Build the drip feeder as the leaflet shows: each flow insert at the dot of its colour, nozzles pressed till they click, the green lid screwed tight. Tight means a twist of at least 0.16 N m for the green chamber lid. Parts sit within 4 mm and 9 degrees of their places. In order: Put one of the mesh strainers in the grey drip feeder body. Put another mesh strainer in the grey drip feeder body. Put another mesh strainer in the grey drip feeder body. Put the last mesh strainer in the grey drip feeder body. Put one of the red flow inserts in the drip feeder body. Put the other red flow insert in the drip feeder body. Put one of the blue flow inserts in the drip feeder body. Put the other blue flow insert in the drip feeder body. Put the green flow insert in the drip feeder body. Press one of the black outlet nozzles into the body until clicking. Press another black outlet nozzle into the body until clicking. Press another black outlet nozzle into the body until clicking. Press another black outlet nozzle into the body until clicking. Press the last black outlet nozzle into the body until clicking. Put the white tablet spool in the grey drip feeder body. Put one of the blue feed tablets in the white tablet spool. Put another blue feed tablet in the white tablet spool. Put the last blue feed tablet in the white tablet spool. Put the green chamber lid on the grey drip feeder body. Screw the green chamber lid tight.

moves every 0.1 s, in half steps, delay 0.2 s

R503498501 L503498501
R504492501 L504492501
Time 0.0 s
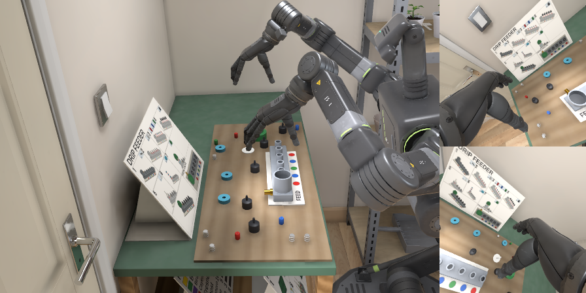C529 R515629589500600500400500509096t515488623i521606624m504606625r487607622l472604602e577612649 L522637501500600500600500491096t515512623i521394624m504394625r487393622l472396602e569622430

R506478500e497492497 L506478500e489502506
R508460499501500502500e498480494 L506462500501500502500e487494511
R506446500e504464492 L506448500e491480511
R504440501501500502500e505458490 L506440500e492472515
R503438501e505454488 L503436501e493468517
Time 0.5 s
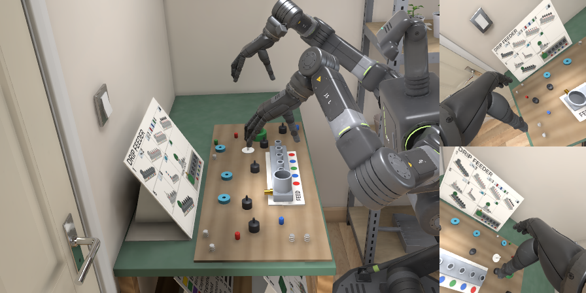C529 R515625589500600500400500509096t515488623i521606624m504606625r487607622l472604602e577610649 L522633501500600500600500491096t515512623i521394624m504394625r487393622l472396602e568621431

R502442499e505454490 L501442502e495466516
R500448500e508454491 L498448501e499464511
R500454500e508458493 L500454500e501468508
R501460502e507464496 L502460499e501472508
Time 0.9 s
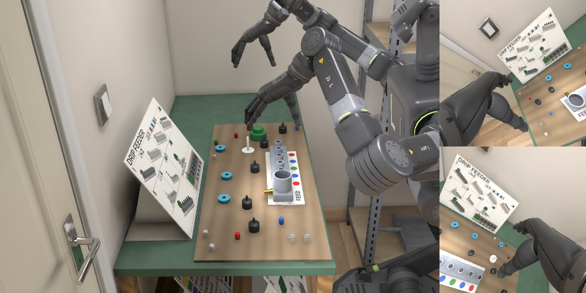C529 R516613589499600500400499509096t515488623i521606624m504606625r487607622l472604602e578602647 L523622501499600501600501491096t515512623i521394624m504394625r487393622l472396602e567615434

R501466502e505466496 L503464501e500474506
R500460500e505462496 L501460502e499472509
R500456500e504458494 L501454502e497468511
R500452500e504456494 L500454500e496470514
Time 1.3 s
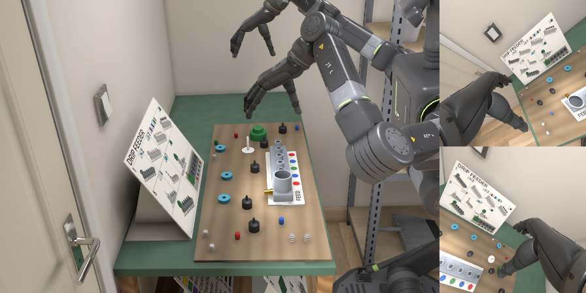C529 R516605589499600500400499509096t515488623i521606624m504606625r487607622l472604602e579594645 L523614501500600500600500491096t515512623i521394624m504394625r487393622l472396602e567609435

R501460502499500498500e503460497 L500460500e495474512
R500474500e502470499 L498474501e495486510
R500490500 Le493500511
L501500502499500498500
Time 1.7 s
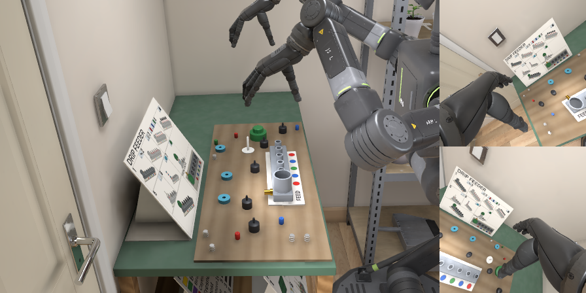C529 R515596589500600500400500509096t515488623i521606624m504606625r487607622l472604602e580584644 L522605501500600500600500491096t515512623i521394624m504394625r487393622l472396602e566603438

L503498501
hold
R504494501
R504496501
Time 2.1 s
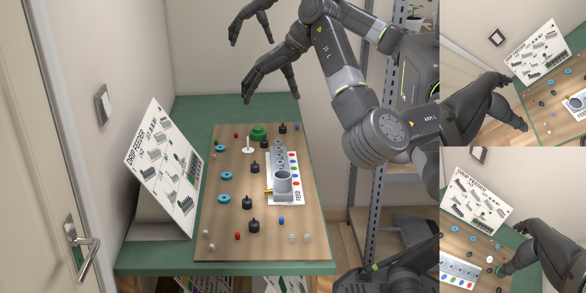C529 R515597589500600500400500509096t515488623i521606624m504606625r487607622l472604602e580584644 L522605501501600500600499491096t515512623i521394624m504394625r487393622l472396602e565604439

hold
R501498496496500501500
R498500486490498501500
R494502475484496501500
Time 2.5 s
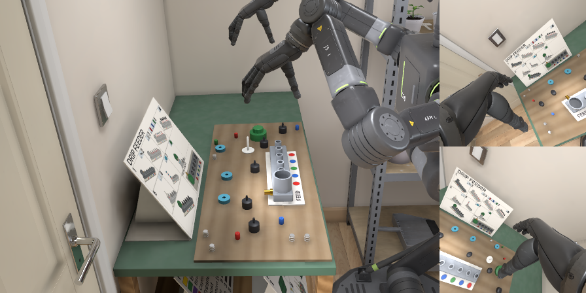C529 R515596589500600500400500509096t515488623i521606624m504606625r487607622l472604602e580584644 L522604501500600500600500491096t515512623i521394624m504394625r487393622l472396602e565604439

R492504463475494502500
R489504453470492503500
R489502445461492504500
R489498439453492503500
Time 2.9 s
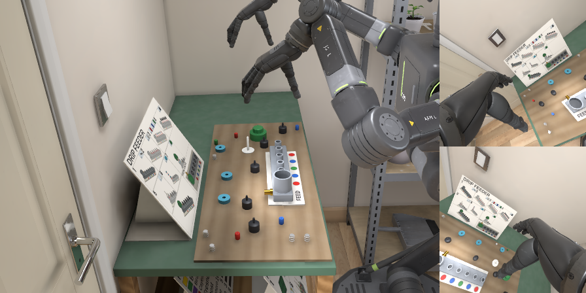C529 R514597584500600491400500506096t515488623i521606624m504606625r487607622l472604602e579586644 L522604501500600500600500491096t515512623i521394624m504394625r487393622l472396602e565604439

R491490432444492501500
R492482429437492501500
R492472429430494499500
R492460435423494497500e485572500
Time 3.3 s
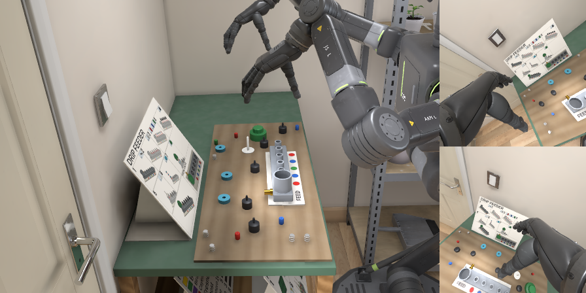C529 R511597571499592461400500501096t515488623i521606624m504606625r487607622l472604602e577593645 L522604501500600500600500491096t515512623i521394624m504394625r487393622l472396602e565604439

R493446446414496494500
R490436463406498490500
R489424485401500488500
R485414513396500485500
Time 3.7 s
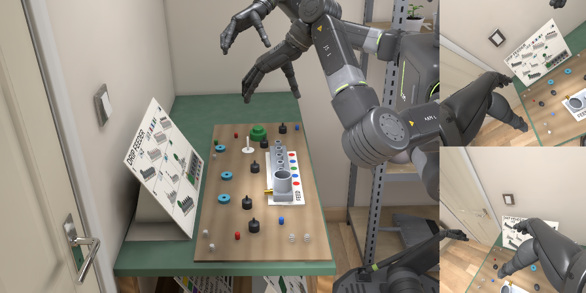C529 R509589557503563422400501497096t515488623i521606624m504606625r487607622l472604602e574605645 L522604501500600500600500491096t515512623i521394624m504394625r487393622l472396602e565604439

R481410544391502481500
R476412577385502474500
R486416593376494462500e514586498
R500424590372476449500e513572496
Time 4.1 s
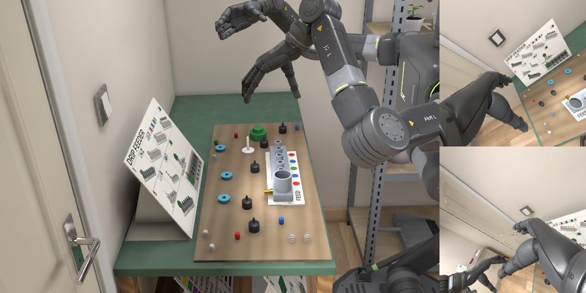C529 R506571557506499400401508494096t515488623i521606624m504606625r487607622l472604602e574621645 L522604501500600500600500491096t515512623i521394624m504394625r487393622l472396602e565604439

R507438580373460438500e513556494
R498458578375450433500e510546493
R483482585379446430500
R467512593380446427500 L502500499
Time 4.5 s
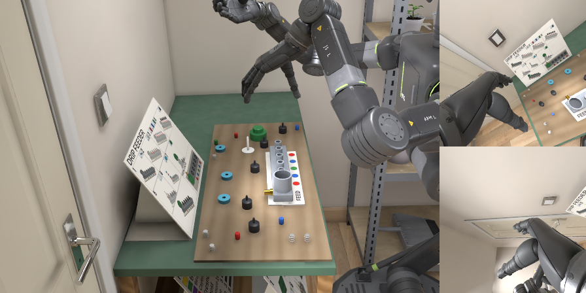C529 R504554575503425434409526467096t515488623i521606624m504606625r487607622l472604602e576635645 L522604501500600500600500491096t515512623i521394624m504394625r487393622l472396602e565604439

R453536595379448425500
R443560596379452423500
R436582590381458425500
R436604582383462424500
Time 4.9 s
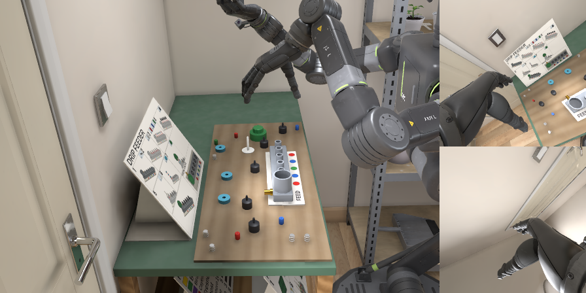C529 R497554595469405504442516420096t515488623i521606624m504606625r487607622l472604602e579643644 L522605501500600500600500491096t515512623i521394624m504394625r487393622l472396602e565604439

R442626563387468423500
R455640544391472422500
R471652520395476422500
R487654504400480423500e511522496
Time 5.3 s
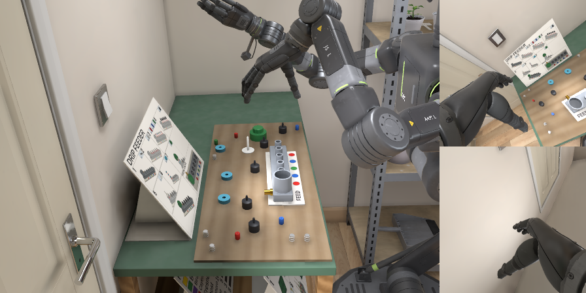C529 R481579614420466549462466414096t515488623i521606624m504606625r487607622l472604602e582648645 L522605501500600500600500491096t515512623i521394624m504394625r487393622l472396602e565604439

R501654496408488423500e511516501
R510644505420500423500e509504508
R517632522434510425500e504498507
R523612532448516431500e501490508
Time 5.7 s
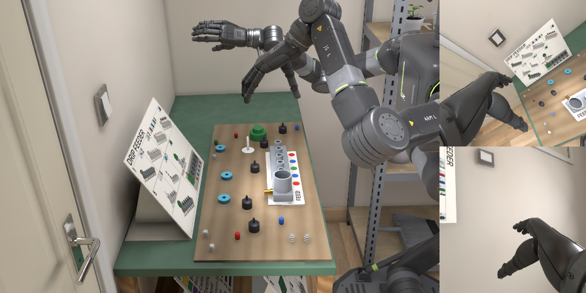C529 R478608615414532540449442437096t515488623i521606624m504606625r487607622l472604602e584651644 L522604501500600500600500491096t515512623i521394624m504394625r487393622l472396602e565604439

R530596534458518436500e499488509
R537582530464518440500e499486509
R541570524468518445500e498488507
R544556519471516450500e499490504
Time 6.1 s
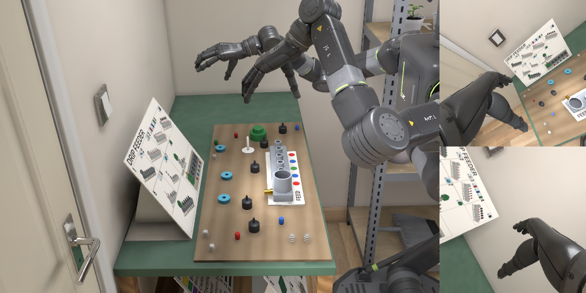C529 R483633619444580524419454464096t515488623i521606624m504606625r487607622l472604602e585651646 L522605501500600500600500491096t515512623i521394624m504394625r487393622l472396602e565604439

R544548513475512455500e499492504
R541536510480510462500e499492504
R538528507485510467500
R532520507487508473500
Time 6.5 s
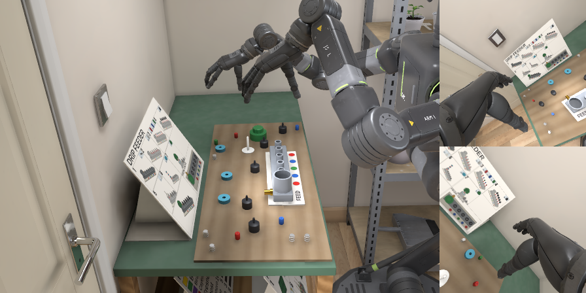C529 R492646622477597510404479480096t515488623i521606624m504606625r487607622l472604602e585649647 L522604501500600500600500491096t515512623i521394624m504394625r487393622l472396602e565604439

R527514504491506480500
R520508502493504485500
R513504502
hold
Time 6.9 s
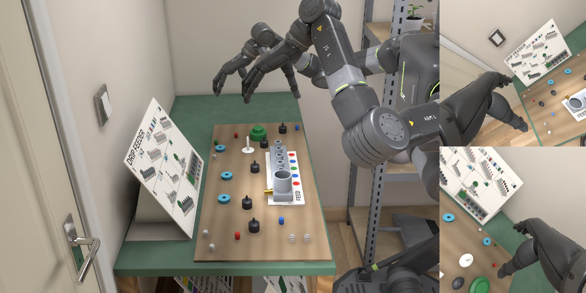C529 R499652623496600502401496486096t515488623i521606624m504606625r487607622l472604602e585648648 L522605501500600500600500491096t515512623i521394624m504394625r487393622l472396602e565604439

hold
R502498499500500500500
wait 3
R502496499
R504494499
hold
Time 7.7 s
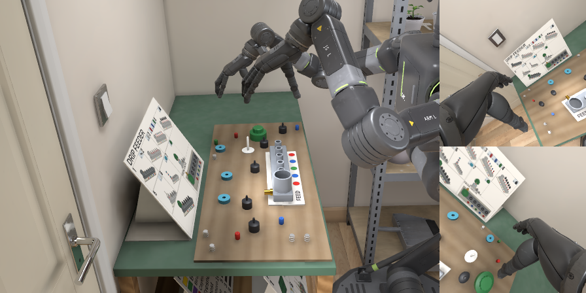C529 R500653624500600500401500487096t515488623i521606624m504606625r487607622l472604602e585648648 L522605501500600500600500491096t515512623i521394624m504394625r487393622l472396602e565604439

hold
hold
B500501501
B499509505
B498523514
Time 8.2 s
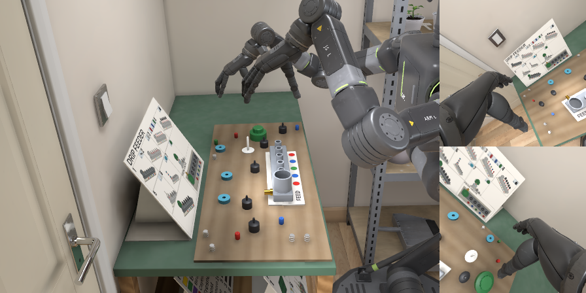C529 R501652624500600500401500487096t515488623i521606624m504606625r487607622l472604602e585648648 L522605501500600500600500491096t515512623i521394624m504394625r487393622l472396602e565604439

B497537522
B497543526
B497541524
B498529517
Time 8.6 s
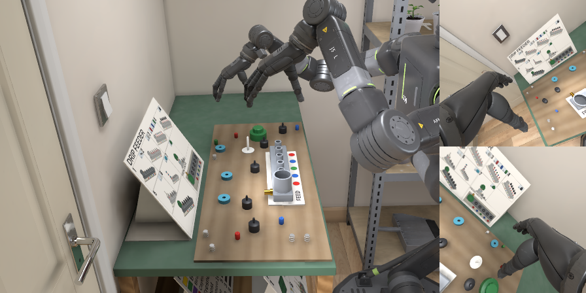C529 R498653612500600499401500484096t515488623i521606624m504606625r487607622l472604602e581648638 L523604490500600499600500495096t515512623i521394624m504394625r487393622l472396602e569604428

B499512507
hold
hold
hold
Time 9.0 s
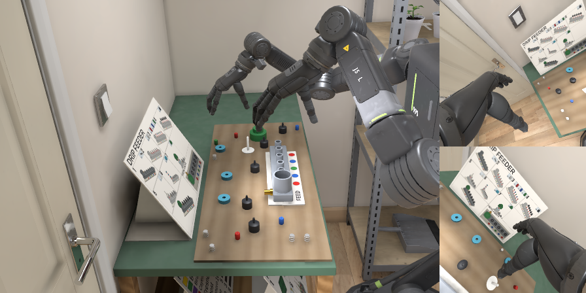C529 R494651587500600501402500479096t515488623i521606624m504606625r487607622l472604602e577648622 L526605467500600501600500500096t515512623i521394624m504394625r487393622l472396602e575603412

hold
hold
hold
hold
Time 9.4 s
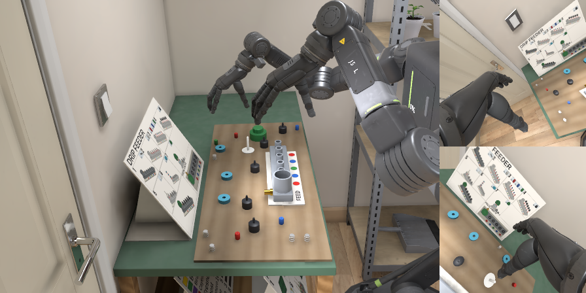C529 R494652592500600500402500479096t515488623i521606624m504606625r487607622l472604602e577648623 L526604472500600500600500500096t515512623i521394624m504394625r487393622l472396602e575604413

hold
hold
hold
hold
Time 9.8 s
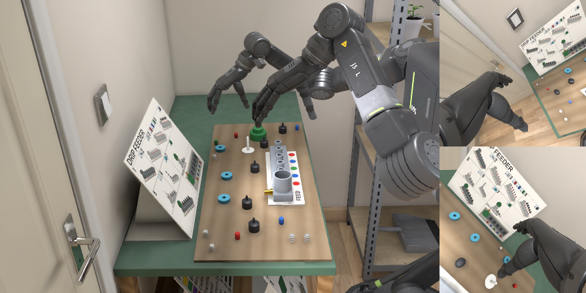C529 R494652591500600500402500479096t515488623i521606624m504606625r487607622l472604602e577648623 L526605470500600500600500500096t515512623i521394624m504394625r487393622l472396602e575604412

Lr500503501
Li501500500m501500500r500525500l501510505
Li502500500m502500500r501555484l504540505
Li502500500r502559458l507562483
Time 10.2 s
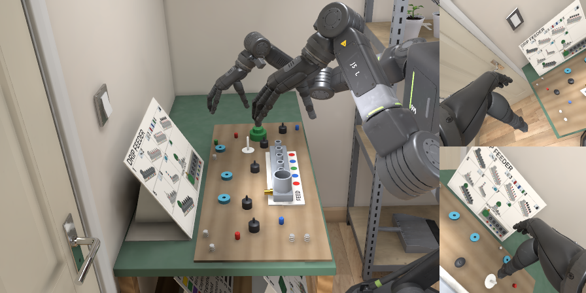C529 R494652591500600500402500479096t515488623i521606624m504606625r487607622l472604602e577648623 L526605471500600500600500500096t515512623i521394624m504394625r487394622l472396602e575604413

Lr502538446l506552457
Lr501512462l503524456
Ll500502473
Ll500499493
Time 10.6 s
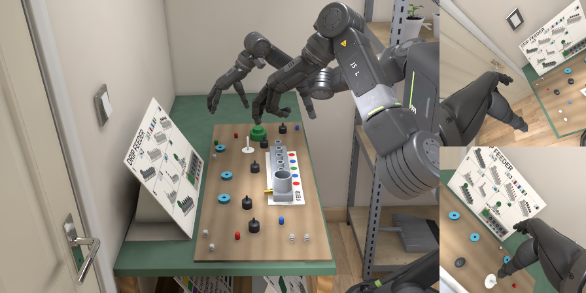C529 R494652591500600500402500479096t515488623i521606624m504606625r487607622l472604602e577648623 L526604471500600500600500500096t515512623i523394624m506394625r489459583l478459587e575604412

Lr501500499l501500498
Rr500498500 Ll501500498
Ri501500500m501500500r500475500l501490505
Ri502500500m502500500r501445484l504460505
Ri502500500r502441459l507438483
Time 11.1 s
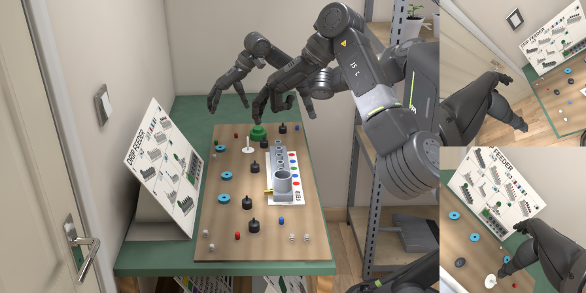C529 R494652591500600500402500479096t515488623i521606624m504606625r487606622l472604602e577648623 L526605471500600500600500500096t515512623i523394624m506394625r490460567l479461561e575604412

Rr502462446l506448457
Rr502488462l503476456
Rl500498474
Rl500501493
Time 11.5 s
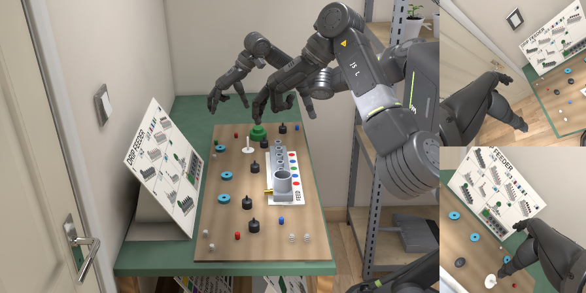C529 R494652591500600500402500479096t515488623i523606624m506606625r489541583l478541587e577648623 L526605471500600500600500500096t515512623i523394624m506394625r491460566l479461560e575604412

Rr500500499l501500498
Rl501500498e492518475
Re487534452
Re484542436
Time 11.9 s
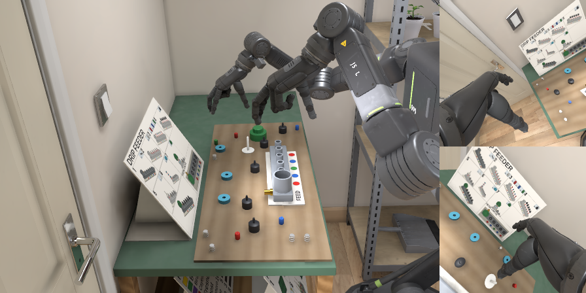C529 R494652591500600500402500479096t515488623i523606624m506606625r490540567l479539562e577648623 L526605471500600500600500500096t515512623i523394624m506394625r491460566l479461560e575604412

Rl500500499e483536434
Re482532432
Re482526430
Re485518440
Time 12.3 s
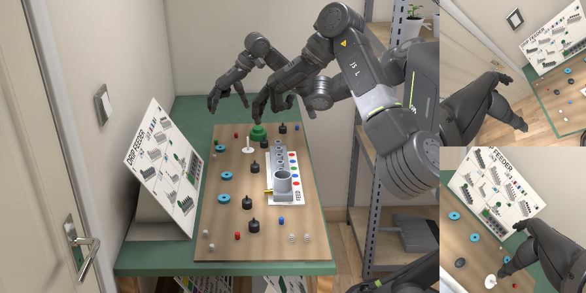C529 R494652591500600500402500479096t515488623i523606624m506606625r490540566l479539560e574654612 L526605471500600500600500500096t515512623i523394624m506394625r491460566l479461560e575604412

hold
hold
hold
R496506520500498500500t500503501i500494501m500497500 L504518505500504500500t500497501i501506501m500503500e509504489
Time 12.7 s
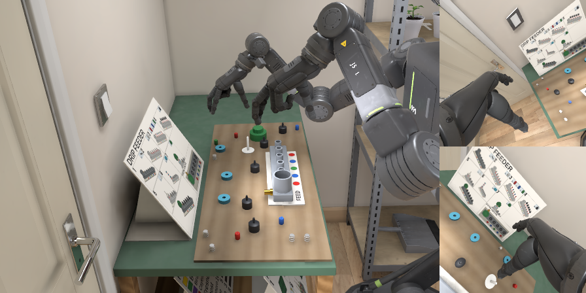C529 R494652591500600500402500479096t515488623i523606624m506606625r490540566l479539560e572658602 L526605470500600500600500500096t515512623i523394624m506394625r491460566l479461560e575604413

R486516542500496500500t500509501i500488501m500491500 L507540510500510500500t500491501i501512501m500509500e520506477
R475530571500494500500t500512501i501486501m500488500 L509570516500516500500t500488501i500514501m500512500e531512465
R469542586500492500500t500511500i501488500m500488500 L513590521500522500500t500489500i500512500m500512500e531526465
R469560588500490500500t500511500i500489500m500488500 L514608525500524500500t500489500i500511500m500512500
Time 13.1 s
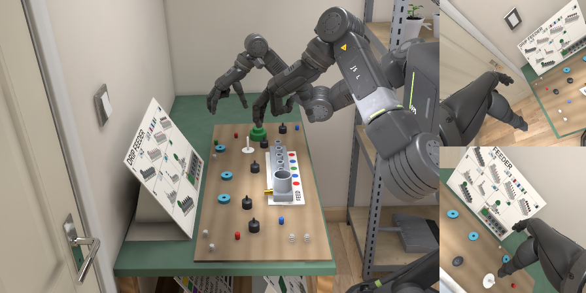C529 R493654594500600500402500478094t515491624i523599625m506603625r490540566l479539560e572658603 L526608471500600500600500497095t515509624i524401625m506397625r491460566l479461560e576604411

R475572573501490502500t500513500i500489500m500488500 L515612527500526500500t500487500i500511500m500512500
R484568547t500514500i500488500m500488500 L515614527500526500500t500486500i500511500m500512500
R494554521501496502500t500512500i500490500m500488500 L514612525502526499500t500488500i500510500m500512500
R501528502t500510500i500495500m500490500 L516612524503526501500t500490500i500505500m500507500
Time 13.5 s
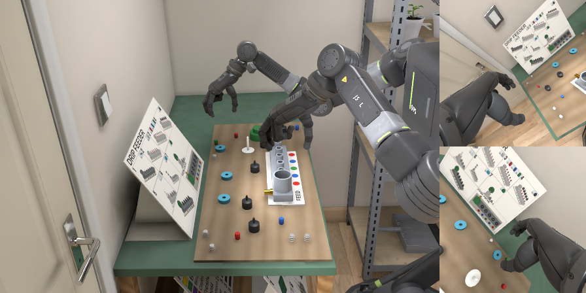C529 R487665610501600500404501472063t515506624i524583626m506587625r490540566l479539560e574657609 L528628476500600500598499482064t515494624i524417626m506413625r491460566l479461560e581611405

Rt500502500i500497500m500495500 L516614524501526502500t500498500i500504500m500505500
Rt500502500m500497500 L514614525501526502500t500498500m500503500
Rt500502499i500496499m500498499r500500499 L512614525500526500500t500497499i500504499r500500499
Rt501514497i499492498m500493498r500500497l500501498 L512614524500526500500t501484497i499509498m500508498r500500497l500499498
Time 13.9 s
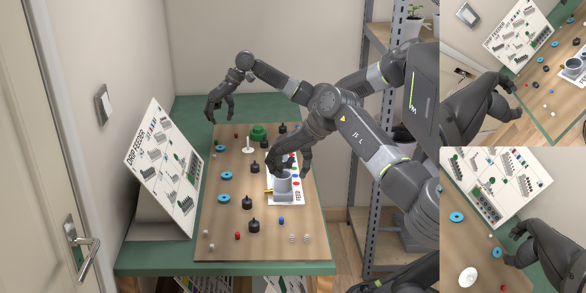C529 R486672613500600500405500470040t515519624i524574626m506574625r490540566l479539560e576659610 L531650481500600500594500465041t515481624i524426626m506424625r491460566l479461560e585623402

Rt500501500i500499500m500499500r499500500l500501500 L511612520500526500500t500499500i500501500m500501500r499500500l500499500
Ri500503501m501502501r500500501l500500501 L509608514500524500500i500497501l500500501
L506602506501522502500
L505582503501516502500
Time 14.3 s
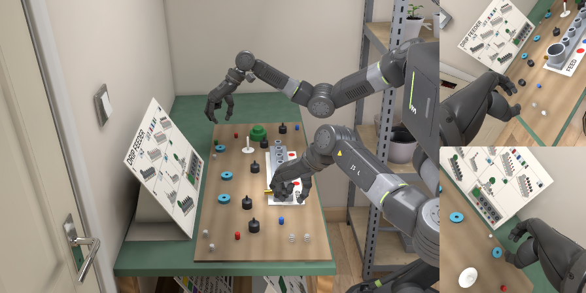C529 R486672613500600500405500470027t516527623i523568624m506569624r490540565l479540558e576659610 L533672485500600500586499449026t516472623i523433624m506431624r490460565l479460558e588633402

R502498499 L502556499502510499500
L502526499
L502508499500502500500
hold
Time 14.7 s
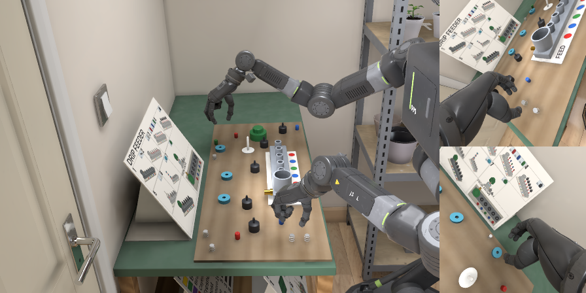C529 R486672613500600500405500470037t515521624i524573626m507573625r490540566l479539560e576659610 L533689486500600500579500439037t515479624i524428626m506428625r490460566l479461560e591640402

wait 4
L502496499
hold
hold
hold
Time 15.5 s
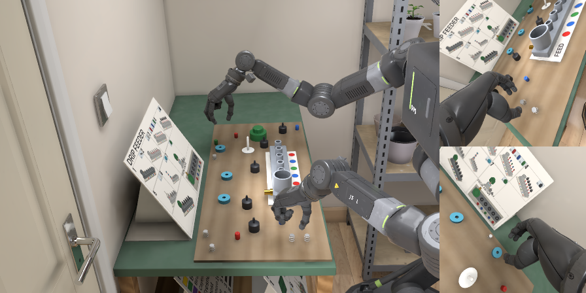C529 R486672613500600500405500470037t515521624i524573626m507573625r490540566l479539560e576659610 L534690486500600500579500439037t515479624i524428626m506428625r490460566l479461560e591640402

L500510500t500495500i500506500m500505500
L500524500
L500542500i500506500m501505500
L500546500t500496500i500506500m501505500
L500544500i500506500m500505500
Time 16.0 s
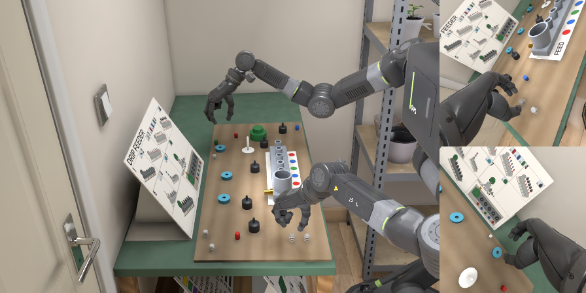C529 R486672613500600500405500470037t515521624i524573626m507573625r490540566l479539560e576659610 L533693486500600500579500439028t515475624i524433626m506432625r490460566l479461560e591641403

L502532499t500496500i500506500m500505500
L502516499t500496500i500506500m500505500
L502504499t500496500i500506500m500505500
Lt500496500i500506500m500505500
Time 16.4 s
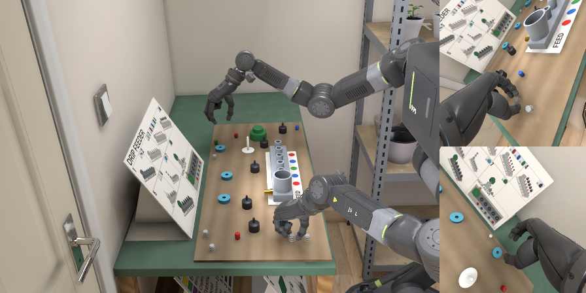C529 R486672613500600500405500470037t515521624i524573626m507573625r490540566l479539560e576659610 L533701486500600500579500439018t515471624i524440626m506438625r490460566l479461560e592644404

Lt500496500i500507499m500505500
L502498499t500496500m500505500
L502494499t500497499i500502499m500502499
L503478501t501491497i499503498m499503497r500500498l500500498e495486497
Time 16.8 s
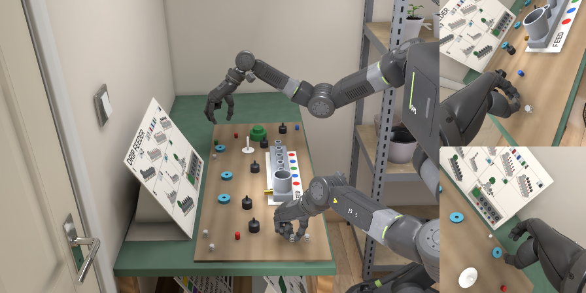C529 R486672613500600500405500470037t515521624i524573626m507573625r490540566l479539560e576659610 L533701486500600500579500439009t515468625i524447626m507443626r490460566l479461560e592645404

L502456506500498500500t501486495i498505498m499505496r500500497l501500497e489480499
L500434527500496500500t501486495i498506498m499506497e474482510
L501426554500494500500i498506498m500507497r500500497l501499497e457490529
L502432585500494500500i498507497r500500497
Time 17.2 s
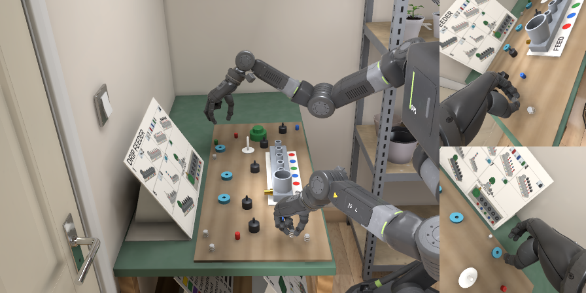C529 R486672613500600500405500470037t515521624i524573626m507573625r490540566l479539560e576659610 L533696487500600500579500439005t516466624i524447625m506443625r490460564l479461558e591643403

L502444604500494500500t500489497l500500498
L503456615500494500500r500500497l500500498
L503458615500492500500
L503458615500492500500t500488496i499505498r500499497l500499498
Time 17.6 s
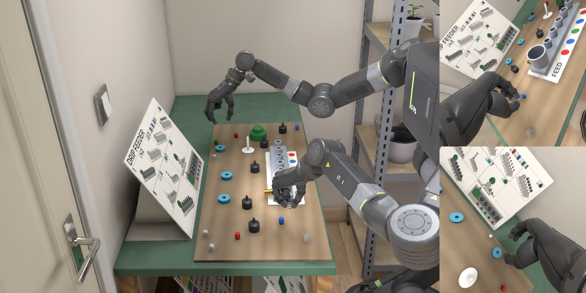C529 R486672613500600500405500470037t515521624i524573626m507573625r490540566l479539560e576659610 L533684504500600500582500442005t516466624i523448625m506443625r490460561l479460555e581643413

L503460615501492502500e437494611
L503460613501494502500r500499498l500499498e444486613
L503462613501494502500e451482617
L503466613500492500500
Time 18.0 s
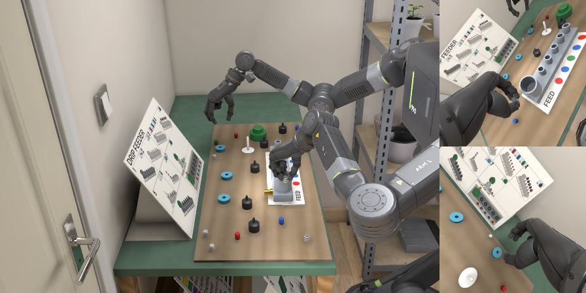C529 R486672613500600500405500470037t515521624i524573626m507573625r490540566l479539560e576659610 L533677526500600500585500447005t516465624i524448625m506443625r490459558l478459553e567644433

L504478610500492500500r500499499l500499499
L505518587500494500500
L503556556501494502500
L504570524r500498499
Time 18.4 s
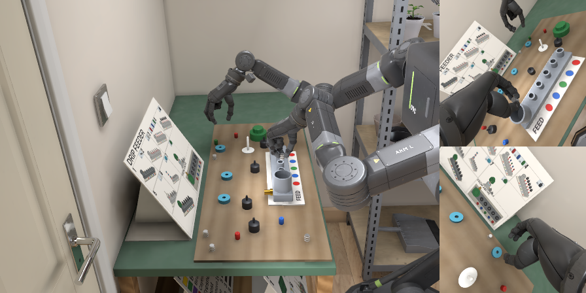C529 R486672613500600500405500470037t515521624i524573626m507573625r490540566l479539560e576659610 L533672548500600500587499451005t516465624i524448625m506443625r490459557l478458551e559641455

L502552506503496501500
L501528497
hold
hold
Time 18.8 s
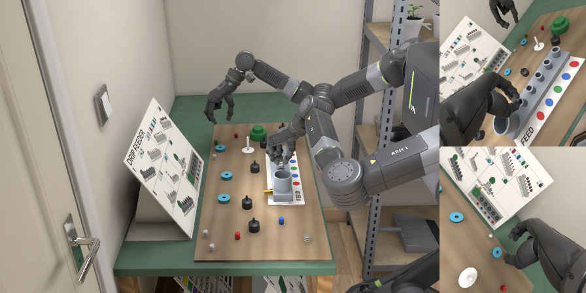C529 R486672613500600500405500470037t515521624i524573626m507573625r490540566l479539560e576659610 L533683553500600500589500453005t516465624i524448625m506443625r490457556l478458551e561646463

hold
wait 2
L503498495
hold
hold
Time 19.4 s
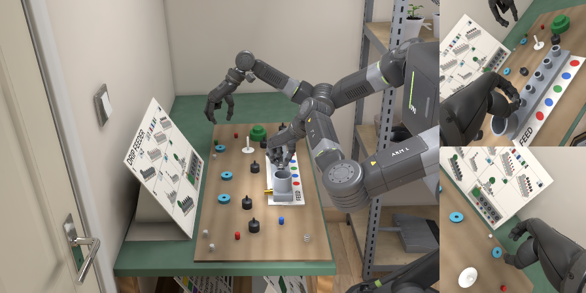C529 R486672613500600500405500470037t515521624i524573626m507573625r490540566l479539560e576659610 L533684553500600500589500454005t516465624i524448625m506443625r490457556l478458551e561647463

hold
L500502500
L501504502
L501508504
L503510501
